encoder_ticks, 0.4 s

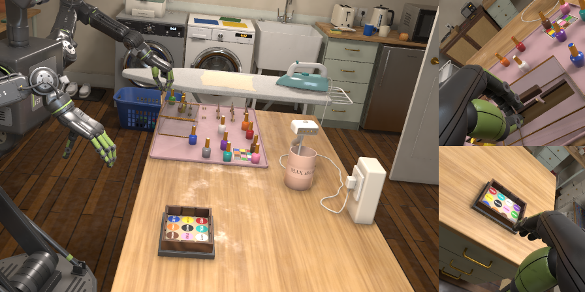R joints 144 86 -123 131 83 -73 39, 386 -312 1058, 1 0 -100, 99 15 1, 96, tips 15 -12 123, 21 106 124, 4 106 125, -13 107 122, -28 104 102. L joints 41 120 -51 127 76 -30 39, 367 463 1014, 16 2 -99, -98 -13 -16, 0, tips 15 -39 124, 24 -53 125, 6 -53 126, -10 -43 56, -22 -42 51. Torso joints 398. Base. Camera 849 -1356 1626, -11 90 -41, 98 17 11
3682,3023,646,3540,2998,1217,2488,96,15,-12,123,21,106,124,4,106,125,-13,107,122,-28,104,102,2511,3418,1465,3492,2913,1703,2495,0,15,-39,124,24,-53,125,6,-53,126,-10,-43,56,-22,-42,51,398,0,0,2048

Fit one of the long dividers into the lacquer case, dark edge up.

3682,3023,646,3540,2998,1217,2487,96,15,-12,123,21,106,124,4,106,125,-13,107,122,-28,104,102,2479,3406,1523,3465,3005,1645,2430,0,16,-50,120,23,-48,123,6,-46,122,-10,-44,55,-22,-42,51,398,0,0,2048
